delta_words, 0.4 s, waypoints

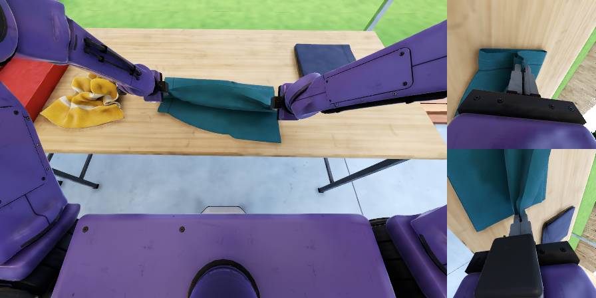R 182 438 372, 1 81 58, 0 -58 81, 4. L -232 485 483, 1 80 60, 1 -60 80, 7. Base. Head 0 64. Camera 544, 0 90 44, 100 0 0

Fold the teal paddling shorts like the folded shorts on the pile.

R left 1 down 39 near 18 tipaway 5 close 4 L left 1 down 14 near 7 tipaway 4 open 1 B500500500 E500500
